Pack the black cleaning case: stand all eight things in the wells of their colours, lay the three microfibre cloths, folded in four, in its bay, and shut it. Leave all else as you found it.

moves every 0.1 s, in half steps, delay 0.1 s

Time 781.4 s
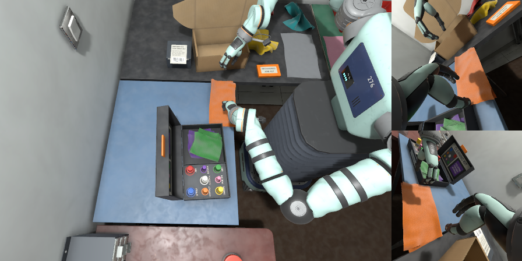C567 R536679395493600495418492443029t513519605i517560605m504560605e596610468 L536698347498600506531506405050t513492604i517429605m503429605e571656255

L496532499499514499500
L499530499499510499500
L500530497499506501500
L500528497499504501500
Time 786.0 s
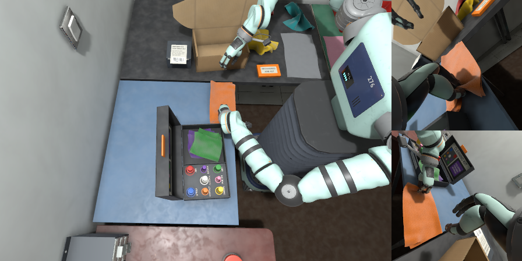C567 R536679395493600495418492443029t513519605i517560605m504560605e596610468 L532716353499600504514504401000t512473605i517461605m502461605e571663266

hold
hold
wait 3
L503500500
L503494500
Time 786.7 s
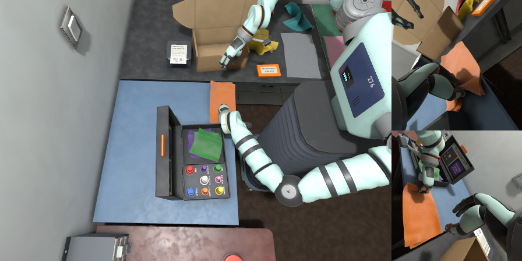C567 R536679395493600495418492443029t513519605i517560605m504560605e596610468 L532716353499600504514504401000t512472605i518460605m503461605e571663266

L500488500500498500500
L500484500
L501482501
L500478503499498499500
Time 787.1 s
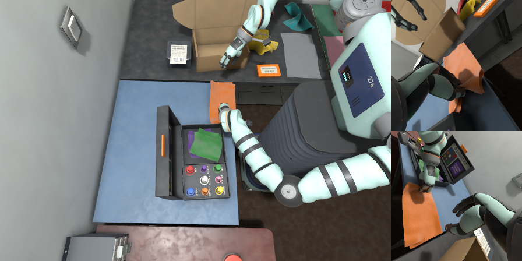C567 R536679395493600495418492443029t513519605i517560605m504560605e597610468 L532713353499600504515504401000t512472605i518460605m503461606e570662266

L497472503
L497468506499498501500
L497464506499496501500
L497462506499496499500
